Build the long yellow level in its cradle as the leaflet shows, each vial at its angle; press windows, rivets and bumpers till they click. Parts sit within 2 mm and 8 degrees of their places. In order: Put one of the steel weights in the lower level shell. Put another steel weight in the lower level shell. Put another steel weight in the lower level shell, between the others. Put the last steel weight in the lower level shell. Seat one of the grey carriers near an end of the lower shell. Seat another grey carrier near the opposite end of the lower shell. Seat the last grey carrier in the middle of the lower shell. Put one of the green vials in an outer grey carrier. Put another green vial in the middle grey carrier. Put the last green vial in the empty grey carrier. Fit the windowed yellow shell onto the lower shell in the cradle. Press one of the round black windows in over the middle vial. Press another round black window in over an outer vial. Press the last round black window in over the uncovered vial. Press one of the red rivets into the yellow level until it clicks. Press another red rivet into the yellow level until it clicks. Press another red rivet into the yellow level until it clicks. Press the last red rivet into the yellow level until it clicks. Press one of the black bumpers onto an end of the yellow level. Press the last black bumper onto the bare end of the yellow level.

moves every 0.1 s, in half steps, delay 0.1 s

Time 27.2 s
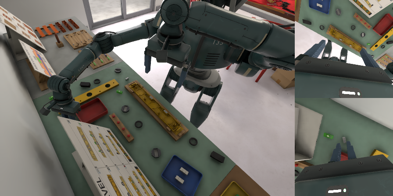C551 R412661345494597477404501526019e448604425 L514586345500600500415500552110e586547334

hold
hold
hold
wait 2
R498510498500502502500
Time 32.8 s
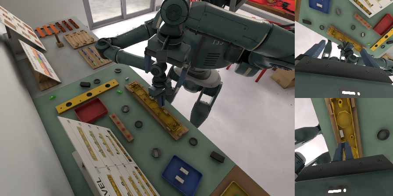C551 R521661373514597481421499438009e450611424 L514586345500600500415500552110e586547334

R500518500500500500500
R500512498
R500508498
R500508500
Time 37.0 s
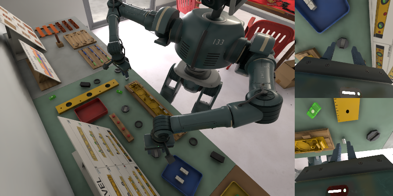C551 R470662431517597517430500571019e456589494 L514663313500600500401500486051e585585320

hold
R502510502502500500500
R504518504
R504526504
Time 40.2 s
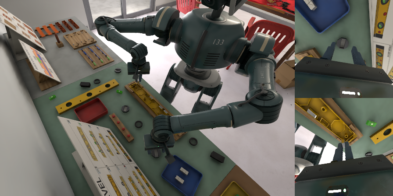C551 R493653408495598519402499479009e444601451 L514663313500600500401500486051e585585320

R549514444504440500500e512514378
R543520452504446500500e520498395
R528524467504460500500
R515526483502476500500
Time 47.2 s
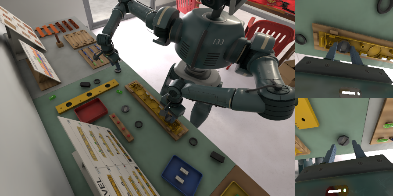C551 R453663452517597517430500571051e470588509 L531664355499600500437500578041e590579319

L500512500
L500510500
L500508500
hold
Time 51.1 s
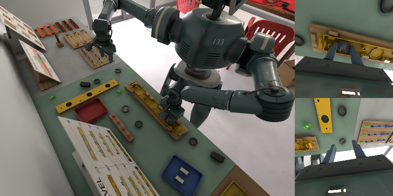C551 R445634432492597524419479555051e457579493 L531666355500600500437500578041e589580319

R508502462494492502500e483512477
R510502462494494500500e483516479
R510504464492496498500e485522479
R510504468492498496500e489520487
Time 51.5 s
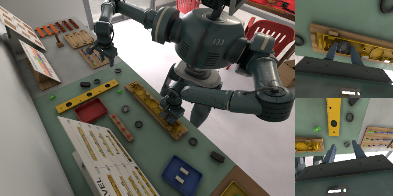C551 R447634424491598519416482552051e454583488 L531666355500600500437500578041e589580319

R511504473490500495500e491526485
R509504476490502495500e494528492
R507504480490502495500e496528498
R507506486492504496500e498530500
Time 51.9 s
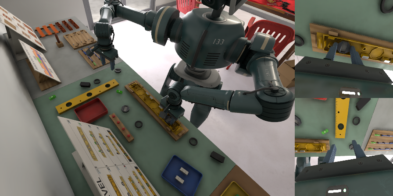C551 R450635419494599513416488553051e452589486 L531666355500600500437500578041e589580319

R505504488492506498500
R502504492492508496500e504524504 Le502500500
R500504498492508496500e505512512
R498502502492510496500
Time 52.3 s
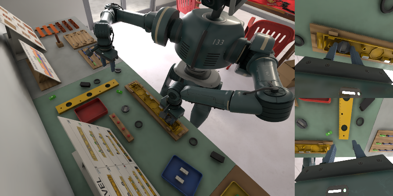C551 R450636417498600507418494557051e452594487 L531666355500600500437500578041e589580319

R496502504494512498500e507520512
R496502506494510498500e507508510
R496500508496510498500
R493500510496510500500
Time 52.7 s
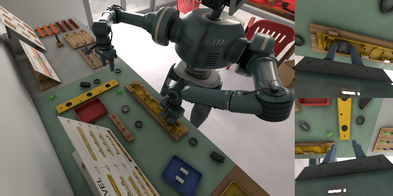C551 R450637418500600503423498564051e454598490 L531666355500600500437500578041e589580319

R491498510496508500500e509508513
R493498510498508500500e507500510
R493500510500508500500e506500508
R493500510498506500500e507502510
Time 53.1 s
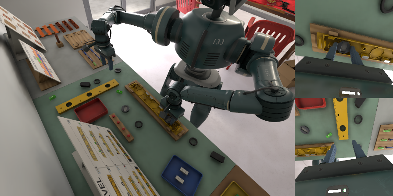C551 R448636420500600501428500569051e456599493 L531666355500600500437500578041e589580319

R495500510498506500500
R498498506
R498498504500502502500
R498500502
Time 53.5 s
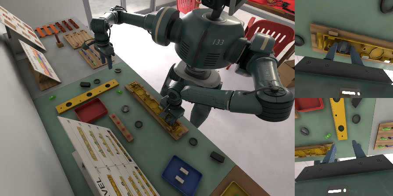C551 R447636422500600500430500571051e457600494 L531666355500600500437500578041e589580319

R498500500500502500500
R500500500
hold
hold
L500502500500500500510
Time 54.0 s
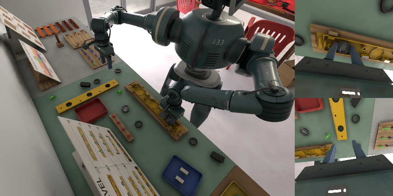C551 R447636422500600500430500572051e458601494 L531666355500600500437500578041e589580319

L500502500500500500504
hold
hold
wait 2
R501510514502500498500 L500490500
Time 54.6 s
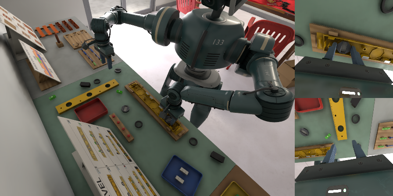C551 R447636422500600500430500572051e458601494 L531666355500600500437500578045e589580319

R506520530506500496500 L500478500
R511534551508500492500 L500466500
R512548569511500489500e544540542 L502460496
R516558583513500487500e556540547 L507456474
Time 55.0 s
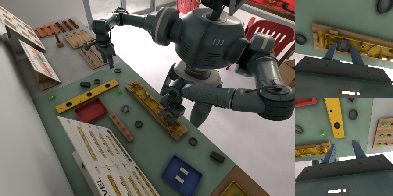C551 R449642430505600504430500572051e464608501 L531661355500600500437500578045e591576318

R518562585515500487500e560538547 L515456451
R516566577513500489500e556528539 L526464425
R513562563513500489500 L531474409
R508550540508500492500 L533480402
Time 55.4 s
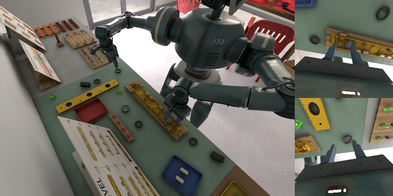C551 R452656448514598514430500572051e476614509 L536652342499600500437500578045e604573316

R503536518504500496500 L531482403e558496493
R502520506 L531486411e548496497
L526488421
R500500500 L519490439
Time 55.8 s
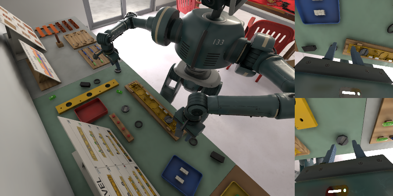C551 R453663452517597517430500572051e478614510 L543648322500600500437500578045e615573314

L512494461
L507498480
L502500494
R500500500 L500500500500500500500
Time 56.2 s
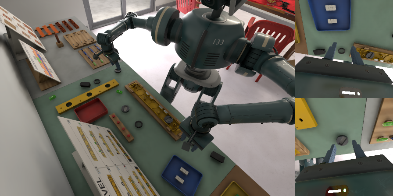C551 R453663452517597517430500572051e478614510 L545647314500600500437500578045e618574314

hold
hold
R504510496500496500500
R508520494500494500500
R508526496
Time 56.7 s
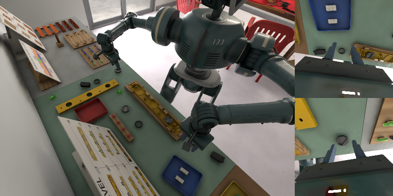C551 R454665452517597517429500570051e477614510 L545647314500600500437500578045e618574314

R506526502
R504522504
R502516502
hold
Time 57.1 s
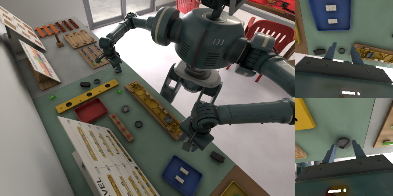C551 R455670452517597518428500570051e478615511 L545647314500600500437500578045e618574314

R500502500
R500500500500500500484
hold
hold
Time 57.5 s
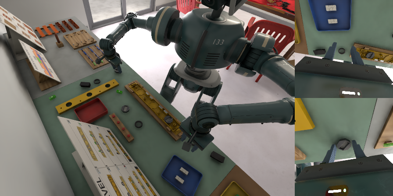C551 R455670452517597517428500570042e478615511 L545647314500600500437500578045e618574314

hold
hold
hold
R500490500500500500490
R500478502
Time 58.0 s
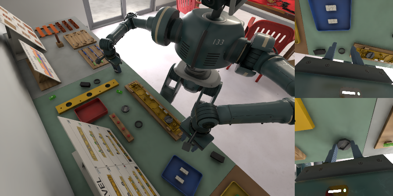C551 R455670452517597518428500570041e478615511 L545647314500600500437500578045e618574314

R500468502
R504458496
R517448479500502500500
R532442458500504498500
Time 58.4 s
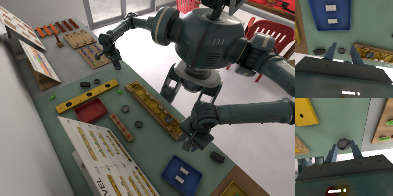C551 R457660450517597517429500570041e477615510 L545647314500600500437500578045e618574314

R552454431500506498500
R567474407500506498500e421448448
R575488400500506498500e408422425
R577496400498506498500
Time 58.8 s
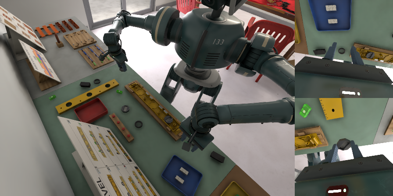C551 R470653432517597517432499573041e461604498 L545647314500600500437500578045e618574314

R575500404498508498500
R571504410498508498500
R569512413498508496500
R567520415498508496500e482398345
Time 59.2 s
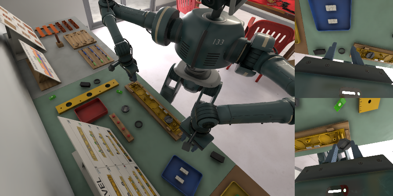C551 R485654412518597517436499577041e446578468 L545647314500600500437500578045e618574314

R549528434e501422366
R528534463498504498500e508458414
R513524485e506484456
R502510494
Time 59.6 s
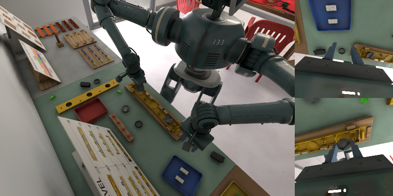C551 R493660402519597516438500579041e447566447 L545647314500600500437500578045e618574314

hold
hold
hold
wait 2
R500506498500498502500
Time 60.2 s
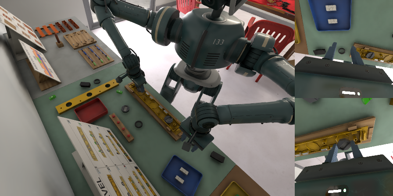C551 R493660402519597515438500579041e447566447 L545647314500600500437500578045e618574314

R500512494500496504500
R500514496
R500514498e503494484
R500514500e505490482
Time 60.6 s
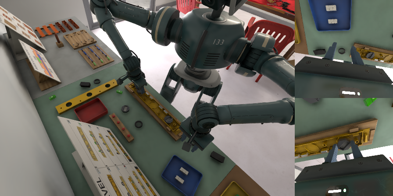C551 R493663401517597515437499578041e448566442 L545647314500600500437500578045e618574314

R500512500e505490484
R500510500
R500508500
hold
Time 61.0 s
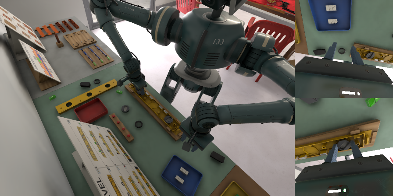C551 R493666401517597515437499578041e448565440 L545647314500600500437500578045e618574314

hold
R500502500500500500510
R500502500500500500504
hold
hold
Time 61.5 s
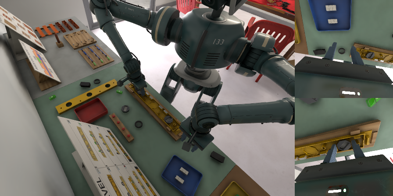C551 R493666401517597515437499578045e448565440 L545647314500600500437500578045e618574314

hold
hold
R500490500
R500478500
R500468502
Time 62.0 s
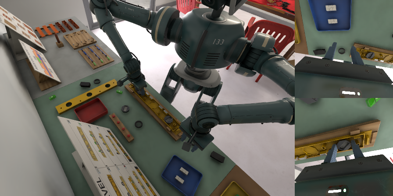C551 R493664401517597515437499578045e448564441 L545647314500600500437500578045e618574314

R496460498500502500500
R485460483500514506500
R474466465499530512506
R461482446499544514500
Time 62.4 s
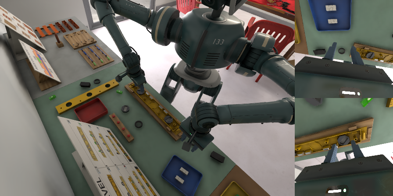C551 R490656399515598513443498582045e450559444 L545647314500600500437500578045e618574314

R449496433497552516500
R446508429495556516500
R446516429495554516500e508498456
R453526439493550514500e506506456
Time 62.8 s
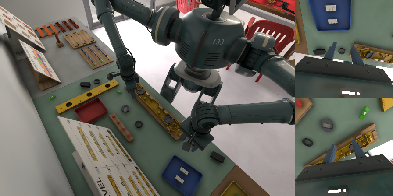C551 R480655384507600506480496598051e452557436 L545647314500600500437500578045e618574314

R463532450493544512500e500516464
R477532471496530508500e493526480
R489528487496518504500e495522488
R496516496e496510496
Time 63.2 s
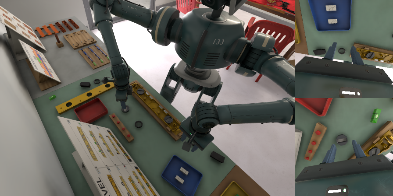C551 R473662375501600501509499600051e452561430 L545647314500600500437500578045e618574314

hold
hold
hold
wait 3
R502510496500500502500
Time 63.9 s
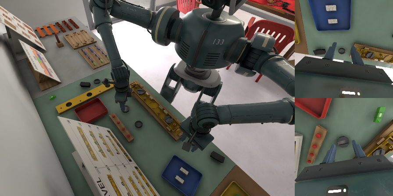C551 R472663375501600500510500599051e452561430 L545647314500600500437500578045e618574314

R504520494
R504526496
R500528500
R498522500
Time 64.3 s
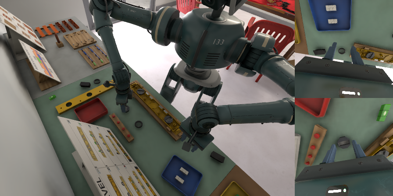C551 R473668374500600500510500599051e452563426 L545647314500600500437500578045e618574314

R500516500
hold
hold
R500500500
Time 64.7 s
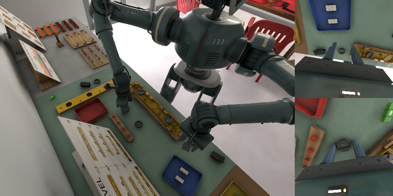C551 R473671374500600500510500599051e452564425 L545647314500600500437500578045e618574314

R500500500500500500484
hold
hold
hold
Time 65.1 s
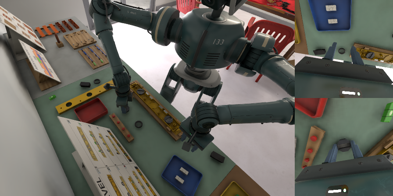C551 R473671374500600500510500599042e452564425 L545647314500600500437500578045e618574314

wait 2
R500490500500500500490 L515500491
R500480500 L529500481
R500468500 L548500470
R498456502 L560500463
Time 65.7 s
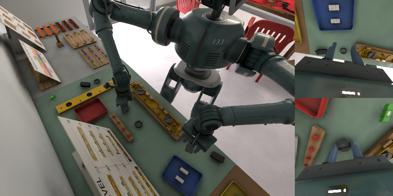C551 R473668374500600500510500599041e452562427 L550647311500600500437500578045e624574314

R486440507 L554500465
R471432519 L537500476
R450438529500498500500e490490578 L519500489
R438450537e488504581
